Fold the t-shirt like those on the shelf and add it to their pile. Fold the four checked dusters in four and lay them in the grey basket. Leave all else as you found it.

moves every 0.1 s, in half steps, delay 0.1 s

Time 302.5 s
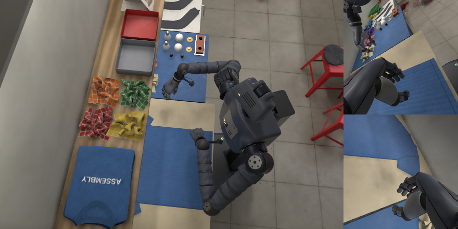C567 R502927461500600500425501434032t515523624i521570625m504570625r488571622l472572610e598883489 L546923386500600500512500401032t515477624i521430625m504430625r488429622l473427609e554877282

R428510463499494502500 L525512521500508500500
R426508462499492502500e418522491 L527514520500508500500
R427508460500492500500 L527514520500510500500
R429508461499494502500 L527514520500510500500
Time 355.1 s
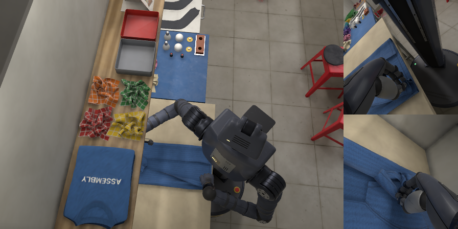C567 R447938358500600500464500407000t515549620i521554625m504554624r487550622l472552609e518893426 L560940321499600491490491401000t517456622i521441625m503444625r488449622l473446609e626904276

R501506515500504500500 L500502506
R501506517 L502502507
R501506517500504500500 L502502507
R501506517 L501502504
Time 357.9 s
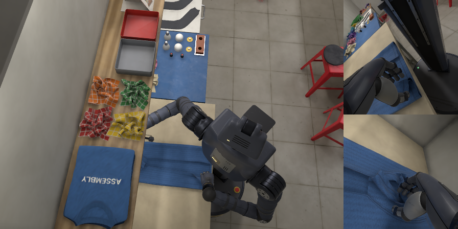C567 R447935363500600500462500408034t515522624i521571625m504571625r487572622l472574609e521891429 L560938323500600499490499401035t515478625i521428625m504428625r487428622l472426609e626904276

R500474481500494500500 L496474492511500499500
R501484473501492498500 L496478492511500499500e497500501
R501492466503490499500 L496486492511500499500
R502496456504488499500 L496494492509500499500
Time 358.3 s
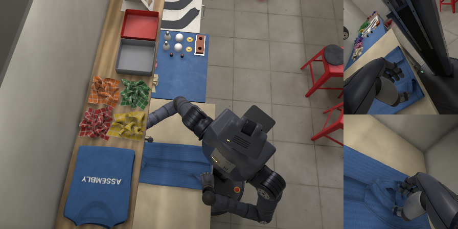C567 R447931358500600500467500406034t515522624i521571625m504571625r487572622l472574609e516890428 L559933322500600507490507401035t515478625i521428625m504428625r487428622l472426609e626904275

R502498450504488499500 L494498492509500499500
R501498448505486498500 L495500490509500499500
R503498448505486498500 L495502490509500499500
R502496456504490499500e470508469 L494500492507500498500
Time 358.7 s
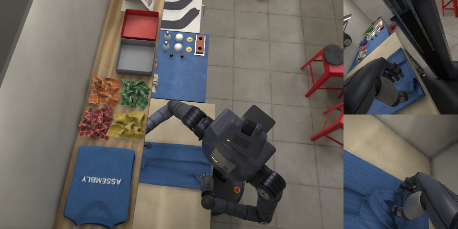C567 R447930347501600505476505403034t515522624i521571625m504571625r487572622l472574609e508891424 L558932320501599514490514402035t515478625i521428625m504428625r487428622l472426609e626904274

R503498467504492499500 L496500492504500499500
R502500482
hold
hold
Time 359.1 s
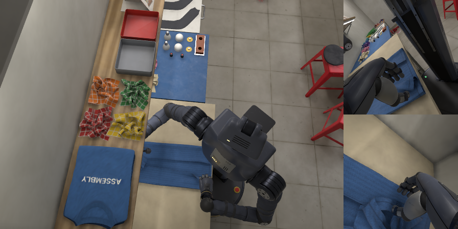C567 R448930341501600507481508402034t515522624i521571625m504571625r487572622l472574609e502892419 L557932319502599517490517402035t515478625i521428625m504428625r487428622l472426609e625904273

R500508500500500500500 L503508503
R499520497503500499500 L506516502503500499500
R499530496504500499500 L508522503
R498534495506500500500 L508524503502500501500
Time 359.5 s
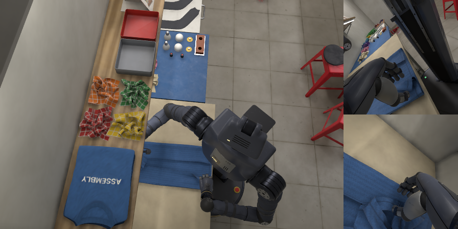C567 R448933341502600509481509402034t515522624i521571625m504571625r487572622l472574609e502893418 L558935319502598518490518402035t515478625i521428625m504428625r487428622l472426609e626904274

R499534496506500500500 L507524504504500501500
R499532497504500499500 L509524505
R499524497503500499500 L507518504503500499500
R498516499503500499500 L504512506
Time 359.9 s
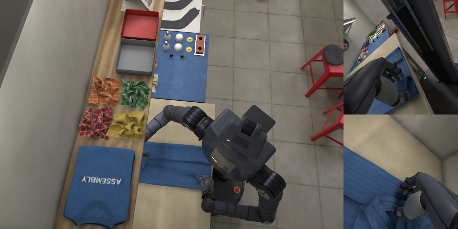C567 R447940340503599513481513403034t515522624i521571625m504571625r487572622l472574609e502894416 L560940320502598520490520403035t515478625i521428625m504428625r487428622l472426609e629903275

R499508504 L501508509
R499502508 L501504511
R501498515 L500502513
R500498523 L501502515
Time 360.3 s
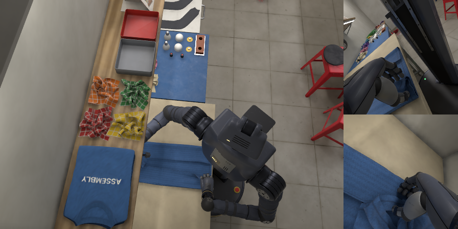C567 R447942342503599513481514403034t515522624i521571625m504571625r487572622l472574609e502894415 L560941322503598520490521403035t515478625i521428625m504428625r487428622l472426609e629904276

R500500530 L503502516
R501500534 L503502516
R502500537 L502500518
R502500539 L502500520
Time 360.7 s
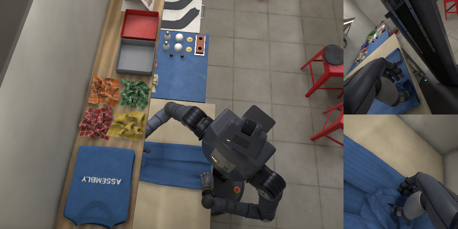C567 R447941348503599513481514403035t515522624i521571625m504571625r487572622l472574609e504892420 L561942326502598520490521403035t515478625i521428625m504428625r487428622l472426609e629904277

R503500541 L502502520
R503500541 L502502520
R502500539 L502500520
R500500536 L501500517
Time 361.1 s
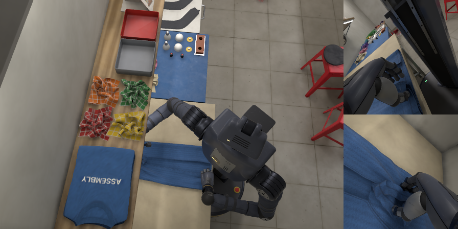C567 R448941357503599513481513403035t515522624i521571626m504572625r487572622l472574609e507889426 L561942330503598520490521403035t515478625i521428625m504428625r487428622l472426609e629905279

R501500534e516494516 L502500518
R500500536e516494514 L504500520
R500500536 L503500522
R500500538 L500502523
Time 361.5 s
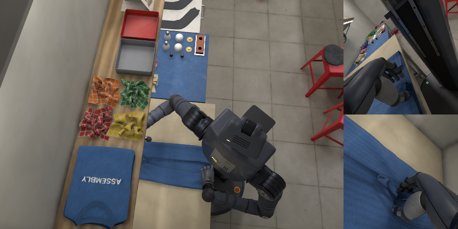C567 R448941365503599513481513403035t515522624i521571626m504572625r487572622l472574609e510887430 L562942334503598520490521403035t515478625i521428625m504428625r487428622l472426609e629905282

R499500540 L502502526
R499500540 L504500527e503504522
R499500540 L502500524
R500500538 L502500524
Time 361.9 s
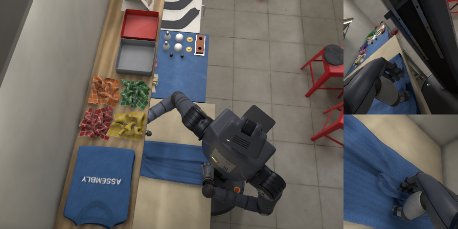C567 R448941374503599513481514403035t515522624i521571626m504572625r487572622l472574609e513885434 L562942340503598521490521403035t515478625i521428625m504428625r487428622l472426609e629906285

R500500536 L503500522
R499500534 L502500520
R500500530 L501500517
R499498527 L501502515
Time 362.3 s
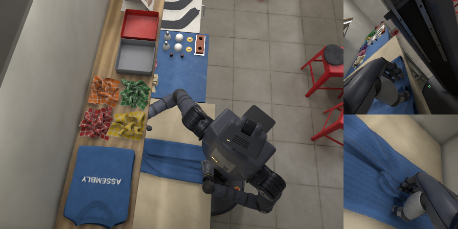C567 R448941381503599513481514403035t515522624i521571626m504572625r487572622l472574609e516882437 L562943345502598520490521403035t515478625i521428625m504428625r487428622l472426609e629907288

R501500522 L501500511
R501498515 L502498507
R507492511 L499492502
R512484508 L496482501
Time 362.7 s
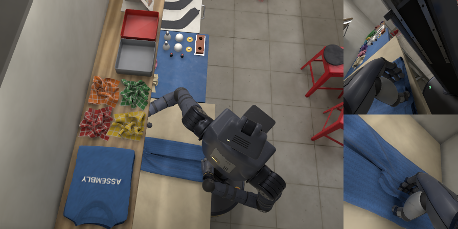C567 R448941386503599513481514403035t515522624i521571626m504572625r487572622l472574609e518881438 L563942347502598520490521403035t515478625i521428625m504428625r487428622l472426609e629907290

R521472507 L494468500
R528464505 L491460501
R531460502 L489456501
R529460501 L489454501
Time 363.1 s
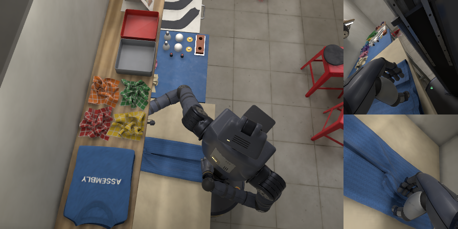C567 R453934387503599513481514403035t515522624i521571626m504571625r487572622l472574609e522879441 L561935347502598520490521403035t515478625i521428625m504428625r487428622l472426609e627907290

R525466502 L491460501
R519474500 L493472502e488504511
R511486499 L496486501
hold
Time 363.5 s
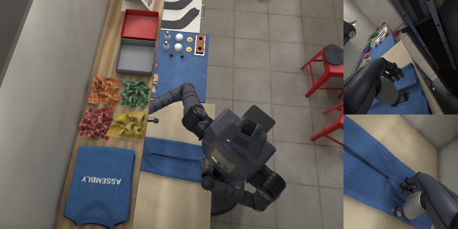C567 R458927387503599513481514403035t515522624i521571626m504571625r487572622l472574609e526876444 L559928347502598521490521403035t515478625i521428625m504428625r487428622l472426609e623908291

hold
R500500500
Rt500497500i500504500m500504500r500504500l500504500
R503500503499506502500
R506500506497514501500t500497500i500503500
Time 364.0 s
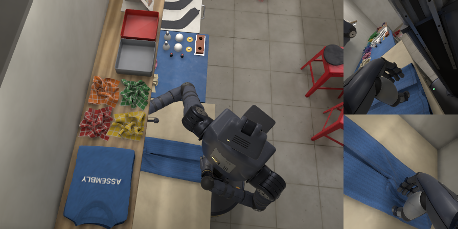C567 R458927387503599513481514403037t515521624i521573626m504573625r487574622l472575609e526876444 L559927347502598520490521403035t515478625i521428625m504428625r487428622l472426609e623908291

R508498509496520501500
R508498509495522502500
R509498510495526502500 L500498500
R511498512493528502500
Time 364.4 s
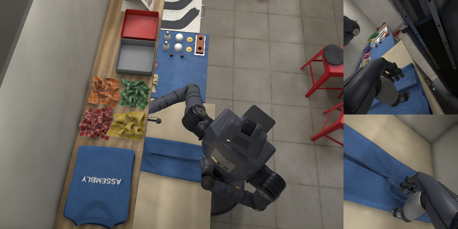C567 R460927389503599510466510407041t515519624i521575626m504575625r487576622l472577609e533877443 L559927347502598520490521403035t515478625i521428625m504428625r487428622l472426609e623908291

R513498513493528502500
R512500515494530504500
R513498513494532504500
R513498513494532504500
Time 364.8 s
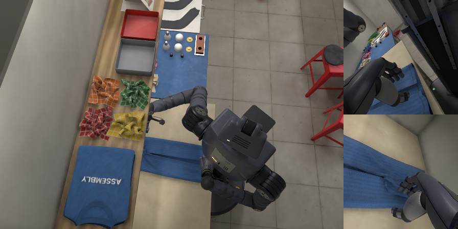C567 R463927392502600504445504416041t515519624i521575626m504575625r487576622l472577609e544879440 L559927347502598520490521403035t515478625i521428625m504428625r487428622l472426609e622908291

R513498513494532504500
R513498513494532504500
R513498513496530505500e553514463
R513498513496528505500
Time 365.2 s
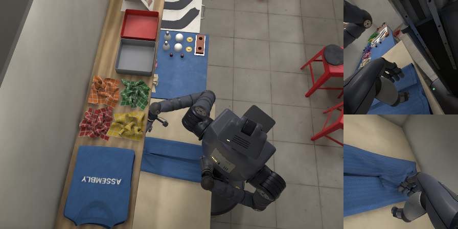C567 R465926395499600499426499432041t515519624i521575626m504575625r487576622l472577609e556881435 L559927347502598520490521403035t515478625i521428625m504428625r487428622l472426609e622908291

R511500510496528505500
R511500510496526505500
R509500510496522505500
R508498509498520506500
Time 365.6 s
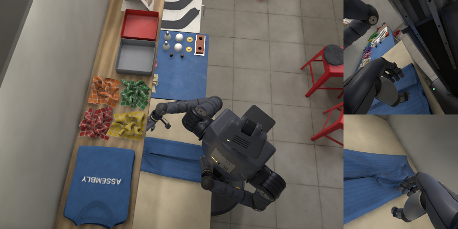C567 R468926397495600497414494449041t515519624i521575626m504575625r487576622l472577609e566884426 L559927347502598520490521403035t515478625i521428625m504428625r487428622l472426609e622908291

R506498506499516504500
R505500504499512502500e515496493
hold
R502500501500502500500 L500500500
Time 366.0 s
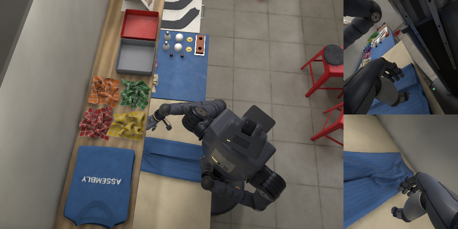C567 R469926398492600496409491459041t515519624i521575626m504575625r487576622l472577609e572884422 L559927347502598520490521403035t515478625i521428625m504428625r487428622l472426609e622908291

hold
hold
R497502497500492500500t500505500i500495500m500496500r500496500l500496500 L500502500t500501500i500499500m500499500r500498500l500498500
R491504495500484500500t500506500m500495500r500495500l500495500 L498504499497500501500
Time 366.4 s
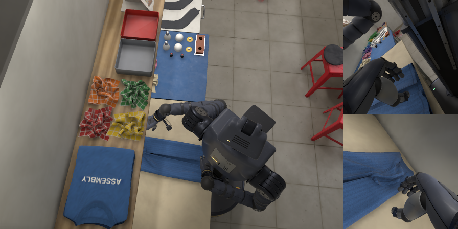C567 R469926398492600496409491459041t515519624i521575626m504575625r487576622l472577609e572884422 L559927347502598521490521403035t515478625i521428625m504428625r487428622l472426609e622908291

R487506494501478498500i500494500r500495500 L496506499l500499500e494500492
R486506493501476498500t500505500i500494500m500495500r500495500l500495500 L496508501496500501500e491500482
R484506490500472500500t500504500m500495500r500495500l500495500 L496508499e490498480
R484506490500470500500t500502500i500498500m500499500 L495508496496500501500e491498482
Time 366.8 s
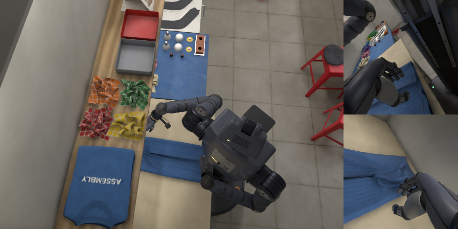C567 R466927397494600495418492444028t515526624i521567626m504569625r487569622l472571609e566882428 L558929347502598518490518402037t515479625i521427625m504427625r487426622l472424609e621908289

R482508490501468498500t500509498i500495499m500498499 L496508499496500501500e492498491
R482508490501466498500t500503499i500498499 L496510499496500501500e495500496
R480508489500466500500t500499500i500501500m500498500 L494510500494500500500
R480508489500466500500t500496501i500502501 L494508498494500500500
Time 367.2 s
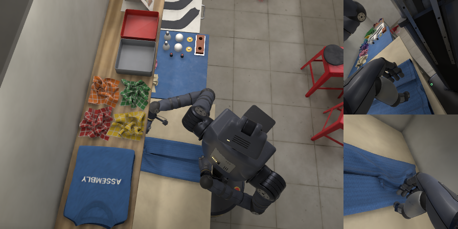C567 R462929394496600495434493425019t515532623i521563625m504567624r488566622l472568609e556880437 L557931346502599514490514402037t515479625i521427625m504427625r487426622l472424609e620908287

R481508487502466501500 L496508499496500501500
R483508488502468501500 L496510499496500501500
R484510490501470498500 L494508498496500501500
R484510490501472498500 L496508499496500501500
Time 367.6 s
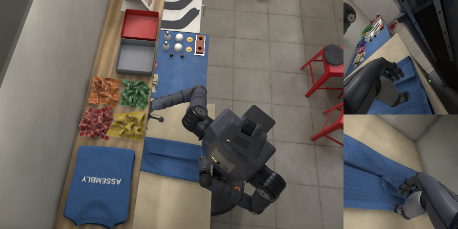C567 R458931392497600495455494411023t515528624i521566626m504566625r488566622l472568609e544878441 L556933346501599510490510401037t515479625i521427625m504427625r487426622l472424609e618908287

R486510491500476500500 L496508499496500501500
R490510492500478500500 L496506499
R493512496502484501500 L498504499497500501500
R493512496502488501500 L498504499
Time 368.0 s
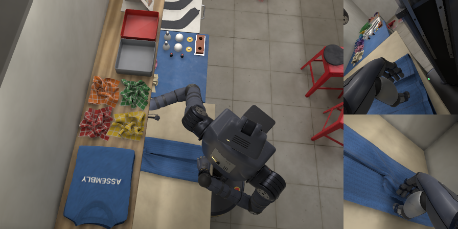C567 R455933390499600495472494404023t515528624i521565626m504566625r488566622l472568609e534878443 L555934346501600508490508401037t515479625i521427625m504427625r487426622l472424609e617908287

R495514496500492500500
R496516499500494500500
R499518497500496500500
R499520497500496500500
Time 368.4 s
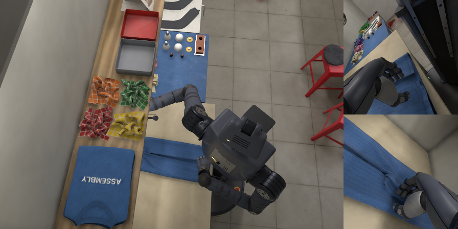C567 R454937390499600495478495403023t515528624i521565626m504566625r488566622l472568609e530879442 L555935346501600507490507401037t515479625i521427625m504427625r487426622l472424609e617908287

R498520499500496500500
R498518499
R499514497500498500500
R499510497
